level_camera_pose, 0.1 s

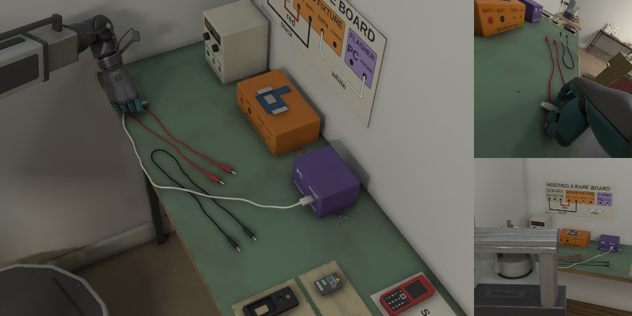R -271 1150 1193, 19 97 13, 34 6 -94, 0, tips 18 36 103, 20 59 102, 7 33 78, -8 30 70, -17 31 62. Camera 1994, -1 75 66, 100 1 0
R432788548519597513534506406000t500500500i500500500m500500500r500500500l500500500

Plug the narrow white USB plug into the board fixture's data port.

R432789548519597513534506406000t499501500i500497499r500500498l501500501
